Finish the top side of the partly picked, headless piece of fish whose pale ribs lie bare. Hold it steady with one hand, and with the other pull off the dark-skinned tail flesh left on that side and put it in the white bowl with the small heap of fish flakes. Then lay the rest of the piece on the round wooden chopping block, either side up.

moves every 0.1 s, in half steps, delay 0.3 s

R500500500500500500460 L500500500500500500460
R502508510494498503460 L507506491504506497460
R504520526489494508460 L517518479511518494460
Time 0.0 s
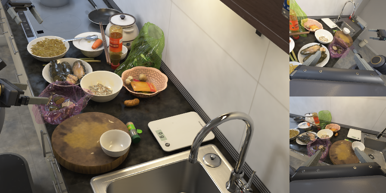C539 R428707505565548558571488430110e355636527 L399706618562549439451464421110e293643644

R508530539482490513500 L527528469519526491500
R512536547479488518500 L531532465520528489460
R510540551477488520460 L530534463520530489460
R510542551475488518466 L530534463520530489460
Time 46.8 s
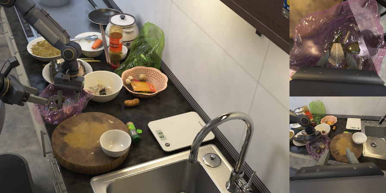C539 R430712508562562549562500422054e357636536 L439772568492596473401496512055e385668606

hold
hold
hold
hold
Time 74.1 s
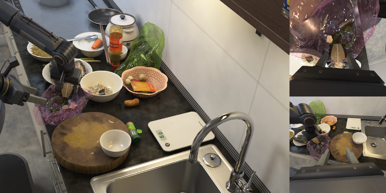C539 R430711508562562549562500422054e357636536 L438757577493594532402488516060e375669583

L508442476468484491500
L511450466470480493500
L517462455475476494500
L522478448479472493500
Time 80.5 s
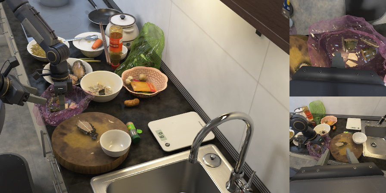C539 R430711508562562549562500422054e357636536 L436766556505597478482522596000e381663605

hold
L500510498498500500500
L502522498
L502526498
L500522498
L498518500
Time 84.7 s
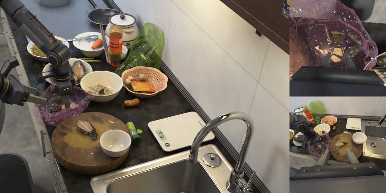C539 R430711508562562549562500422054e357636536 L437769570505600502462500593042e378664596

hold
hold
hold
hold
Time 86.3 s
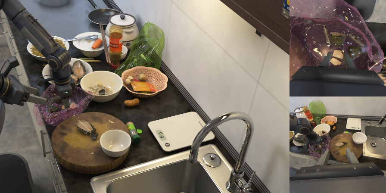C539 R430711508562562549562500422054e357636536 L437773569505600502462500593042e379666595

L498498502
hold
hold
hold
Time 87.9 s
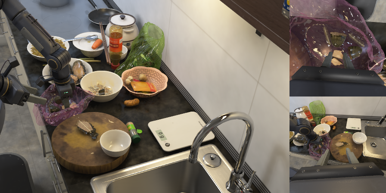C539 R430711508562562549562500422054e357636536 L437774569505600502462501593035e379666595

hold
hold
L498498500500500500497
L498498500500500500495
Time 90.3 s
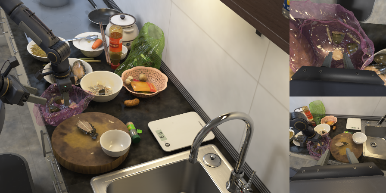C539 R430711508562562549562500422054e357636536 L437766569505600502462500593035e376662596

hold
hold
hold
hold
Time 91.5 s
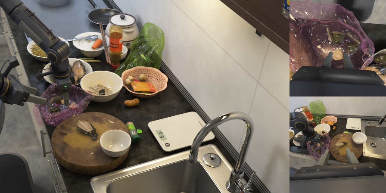C539 R430711508562562549562500422054e357636536 L437766569505600502462500593035e376662596

hold
hold
hold
hold
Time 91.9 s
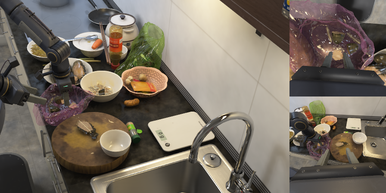C539 R430711508562562549562500422054e357636536 L437766569505600502462500593035e376662596

hold
hold
hold
hold
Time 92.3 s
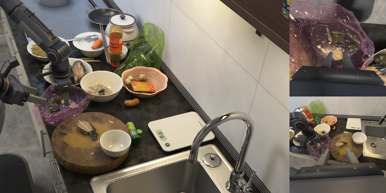C539 R430711508562562549562500422054e357636536 L437766569505600502462500593035e376662596

hold
hold
hold
hold
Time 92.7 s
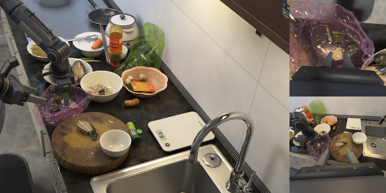C539 R430711508562562549562500422054e357636536 L437766569505600502462500593035e376662596

hold
hold
hold
hold
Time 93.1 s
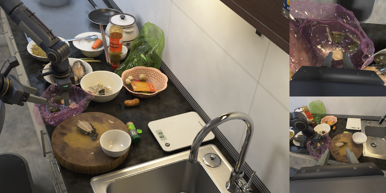C539 R430711508562562549562500422054e357636536 L437766569505600502462500593035e376662596

hold
hold
hold
hold
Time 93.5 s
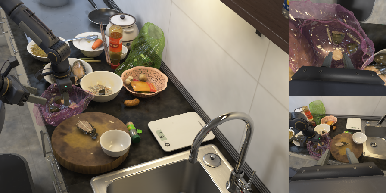C539 R430711508562562549562500422054e357636536 L437766569505600502462500593035e376662596

hold
hold
hold
hold
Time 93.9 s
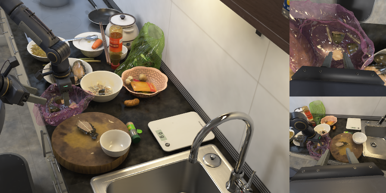C539 R430711508562562549562500422054e357636536 L437766569505600502462500593035e376662596

hold
hold
hold
hold
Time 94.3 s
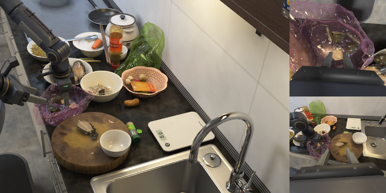C539 R430711508562562549562500422054e357636536 L437766569505600502462500593035e376662596

hold
hold
hold
hold
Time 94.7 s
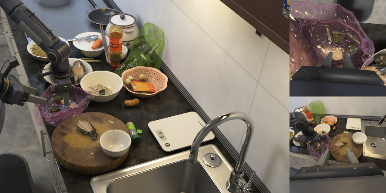C539 R430711508562562549562500422054e357636536 L437766569505600502462500593035e376662596

hold
hold
hold
hold
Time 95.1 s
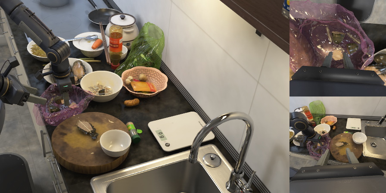C539 R430711508562562549562500422054e357636536 L437766569505600502462500593035e376662596

hold
hold
hold
hold
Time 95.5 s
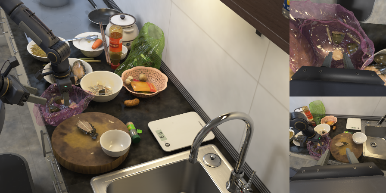C539 R430711508562562549562500422054e357636536 L437766569505600502462500593035e376662596

hold
hold
hold
hold
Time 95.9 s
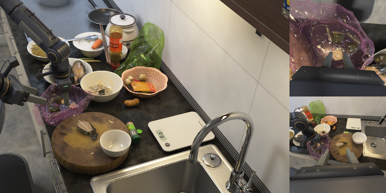C539 R430711508562562549562500422054e357636536 L437766569505600502462500593035e376662596

hold
hold
hold
hold
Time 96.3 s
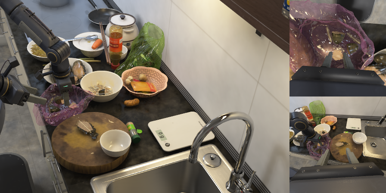C539 R430711508562562549562500422054e357636536 L437766569505600502462500593035e376662596

hold
hold
hold
hold
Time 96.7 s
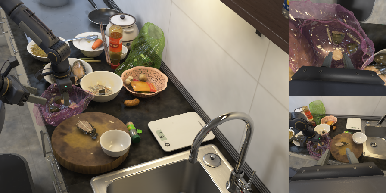C539 R430711508562562549562500422054e357636536 L437766569505600502462500593035e376662596

hold
hold
hold
hold
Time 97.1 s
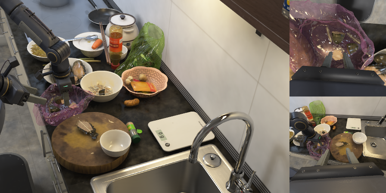C539 R430711508562562549562500422054e357636536 L437766569505600502462500593035e376662596

L500474498495502497500
L501446494492504491500
L504418487488506486500
L505408479485508484500
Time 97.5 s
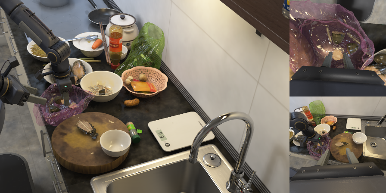C539 R430711508562562549562500422054e357636536 L437766569505600502462500593035e376662596

L511414458486510486500
L518432434488510488500
L522464413492510489500
L525488403497510492500
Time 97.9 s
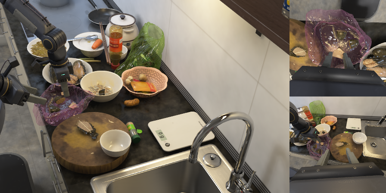C539 R430711508562562549562500422054e357636536 L438751566513599493467511594035e370654602

L524504397499510494500
L522510401499510496500
L516528422502510502500
L511548442507510507500
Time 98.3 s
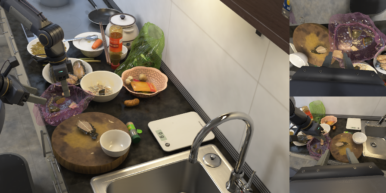C539 R430711508562562549562500422054e357636536 L442742552520597486474519595035e370656597

L506562463512508512500
L500566476512508514500
L498554488508506511500
L499538494505504505500
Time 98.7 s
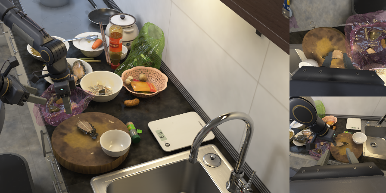C539 R430711508562562549562500422054e357636536 L447748532517598487482516597035e376669585

L498524498
L498518500500500502511
L498510500
L498504500500500500500
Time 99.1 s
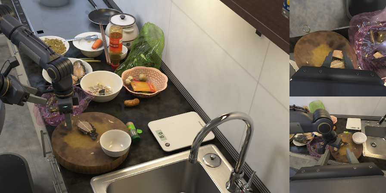C539 R430711508562562549562500422054e357636536 L448760528509599494485508599035e382682578

hold
L498496502
hold
hold
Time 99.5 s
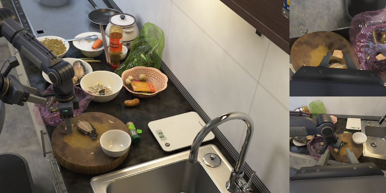C539 R430711508562562549562500422054e357636536 L448763528508599494485507599046e383685578

hold
L496476501
L497452505498498498500
L498434514493490495500
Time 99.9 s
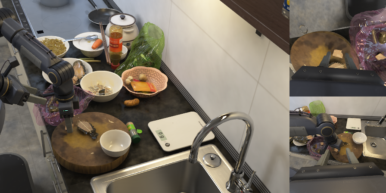C539 R430711508562562549562500422054e357636536 L448763528508599494485507599046e383684578

L498430527490482491500
L496434539488476490500
L495446545487472492485
L494464550487468496500
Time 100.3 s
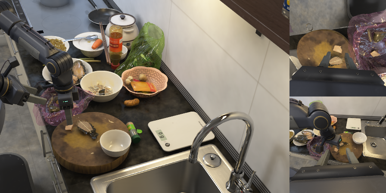C539 R430711508562562549562500422054e357636536 L448753530511599491480511597046e381679580

L494480552488466500500
L494492552488466504500
L492498552491466508500
L493500554491466510500
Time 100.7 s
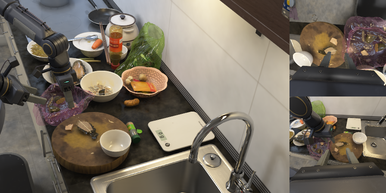C539 R430711508562562549562500422054e357636536 L447743539518597485461521590036e375665589

L492502550491468508500
L494504550491468508500
L494508548493466509500
L493516544495466509500
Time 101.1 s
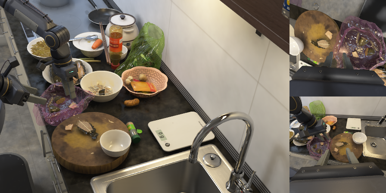C539 R430711508562562549562500422054e357636536 L447743550517597483439524575031e372659595

L492522540498466511500
L494532535500466512500
L495542529502468512500
L494550523504470513500
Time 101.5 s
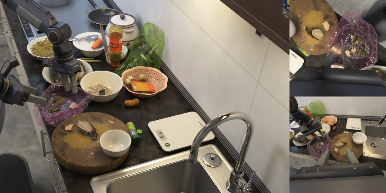C539 R430711508562562549562500422054e357636536 L446746560516597482421523557031e371656600

L493556519507470515500
L492560515508468515500
L494560513508470515500
L494548511506476513500
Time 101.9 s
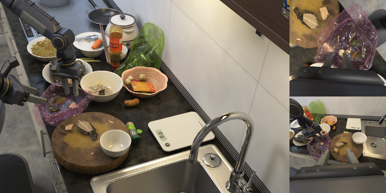C539 R430711508562562549562500422054e357636536 L445755566509599487408513536031e374659598

L495536509504482510500
L497520505503490506500
hold
hold
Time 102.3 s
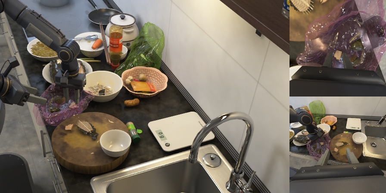C539 R430711508562562549562500422054e357636536 L444767568501600494402502517031e379667593

hold
hold
hold
hold
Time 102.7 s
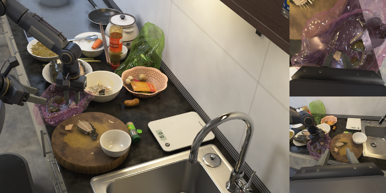C539 R430711508562562549562500422054e357636536 L444769568499600495401500515031e381669592

hold
hold
hold
hold
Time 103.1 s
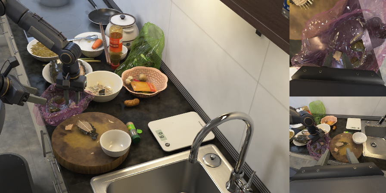C539 R430711508562562549562500422054e357636536 L444769568499600495401500515031e381669592

hold
hold
hold
hold
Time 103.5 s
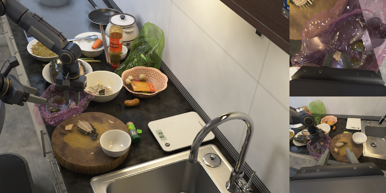C539 R430711508562562549562500422054e357636536 L444769568499600495401500515031e380669592

hold
hold
hold
hold
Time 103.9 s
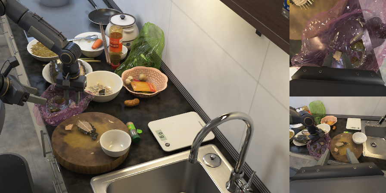C539 R430711508562562549562500422054e357636536 L444769568499600495401500515031e380669592

hold
hold
hold
hold
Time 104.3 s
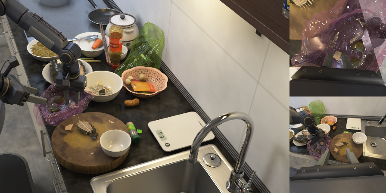C539 R430711508562562549562500422054e357636536 L444769568499600495401500515031e381669592

hold
L499502504500512498500
L499504506500524498500
L497506507500526500500
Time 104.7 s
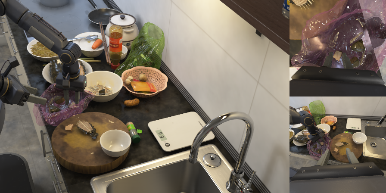C539 R430711508562562549562500422054e357636536 L444769568499600495401500515031e381669592

L499506506500520500500
L499510504500512500500
L498514502
L496512501
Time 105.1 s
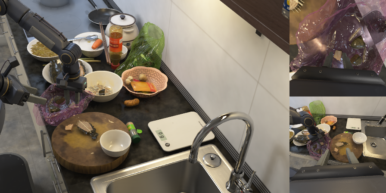C539 R430711508562562549562500422054e357636536 L444770569499600495404500529031e381669593

L498508500
L498504500
L498502500
hold
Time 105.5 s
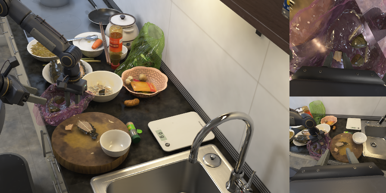C539 R430711508562562549562500422054e357636536 L444773570498600495405500533031e383671593

L498498500500502500495
hold
hold
hold
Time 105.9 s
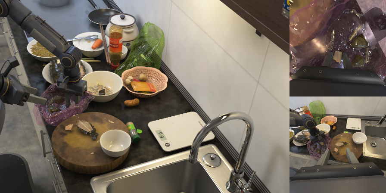C539 R430711508562562549562500422054e357636536 L444773569499600495405500533031e383671593

hold
L498500502500500498497
hold
hold
